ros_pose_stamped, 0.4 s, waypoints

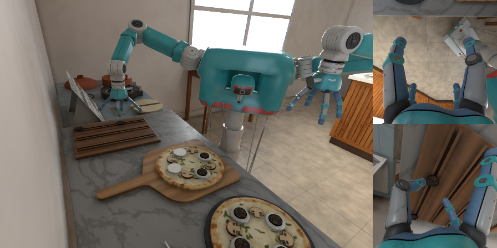R 286 -559 945, 0 0 -100, 94 35 0, 50, tips 0 -32 124, 96 0 108, 0 31 123, -96 0 108. L 435 216 1137, 0 0 -100, 0 -100 0, 126, tips 0 73 123, 73 0 123, 0 -73 123, -73 0 123. Base. Camera 1115 -53 1375, -87 -18 -46, -23 97 6
right_pose: {position: {x: 0.2858, y: -0.5592, z: 0.9454}, orientation: {x: 0.568, y: 0.823, z: 0.000, w: 0.001}}
right_gripper: {position: 0.0496}
right_thumb: {thumb_x: 0.0000, thumb_y: -0.0316, thumb_z: 0.1236}
right_index: {index_x: 0.0963, index_y: 0.0000, index_z: 0.1083}
right_middle: {middle_x: 0.0000, middle_y: 0.0314, middle_z: 0.1234}
right_ring: {ring_x: -0.0959, ring_y: 0.0000, ring_z: 0.1084}
left_pose: {position: {x: 0.4348, y: 0.2163, z: 1.1374}, orientation: {x: 1.000, y: 0.000, z: -0.001, w: 0.000}}
left_gripper: {position: 0.1261}
left_thumb: {thumb_x: 0.0000, thumb_y: 0.0727, thumb_z: 0.1231}
left_index: {index_x: 0.0728, index_y: 0.0000, index_z: 0.1231}
left_middle: {middle_x: 0.0000, middle_y: -0.0728, middle_z: 0.1231}
left_ring: {ring_x: -0.0728, ring_y: 0.0000, ring_z: 0.1231}
base: {forward: 0.0000, left: 0.0000, turn_left: 0.000}

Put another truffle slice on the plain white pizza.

right_pose: {position: {x: 0.2840, y: -0.5660, z: 0.9449}, orientation: {x: 0.568, y: 0.823, z: -0.001, w: 0.001}}
right_gripper: {position: 0.0497}
right_thumb: {thumb_x: 0.0000, thumb_y: -0.0317, thumb_z: 0.1236}
right_index: {index_x: 0.0957, index_y: 0.0000, index_z: 0.1090}
right_middle: {middle_x: 0.0000, middle_y: 0.0315, middle_z: 0.1233}
right_ring: {ring_x: -0.0951, ring_y: 0.0000, ring_z: 0.1091}
left_pose: {position: {x: 0.4350, y: 0.2165, z: 1.1373}, orientation: {x: 1.000, y: 0.000, z: 0.000, w: 0.000}}
base: {forward: 0.0003, left: 0.0000, turn_left: 0.000}
